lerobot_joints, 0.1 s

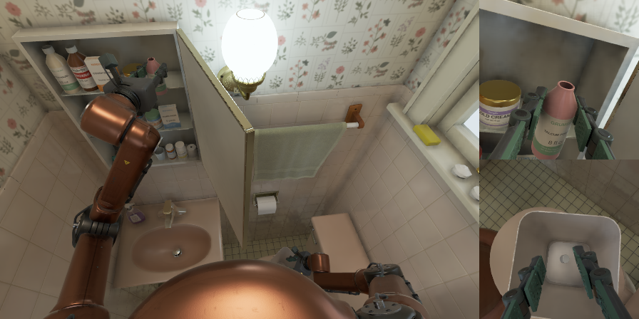R joints 19 39 -92 55 19 1 -155, 370 -305 278, 25 32 -91, 82 -57 3, 41. L joints 55 25 -16 122 12 -89 33, 688 151 1238, 97 -19 -17, -19 -98 0, 37. Torso joints 694. Camera 56 -9 1596, 62 -8 -78, -12 -99 0
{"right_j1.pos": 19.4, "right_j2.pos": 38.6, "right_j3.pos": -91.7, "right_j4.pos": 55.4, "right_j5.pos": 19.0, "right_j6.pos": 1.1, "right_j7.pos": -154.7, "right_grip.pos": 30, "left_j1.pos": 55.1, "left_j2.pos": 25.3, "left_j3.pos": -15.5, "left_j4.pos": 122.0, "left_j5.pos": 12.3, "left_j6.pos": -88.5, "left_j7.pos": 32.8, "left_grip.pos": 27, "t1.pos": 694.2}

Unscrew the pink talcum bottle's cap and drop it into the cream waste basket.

{"right_j1.pos": 19.3, "right_j2.pos": 38.6, "right_j3.pos": -91.6, "right_j4.pos": 55.5, "right_j5.pos": 18.9, "right_j6.pos": 1.0, "right_j7.pos": -154.7, "right_grip.pos": 43, "left_j1.pos": 57.0, "left_j2.pos": 24.2, "left_j3.pos": -16.5, "left_j4.pos": 112.9, "left_j5.pos": 11.5, "left_j6.pos": -81.5, "left_j7.pos": 31.8, "left_grip.pos": 1, "t1.pos": 694.2}
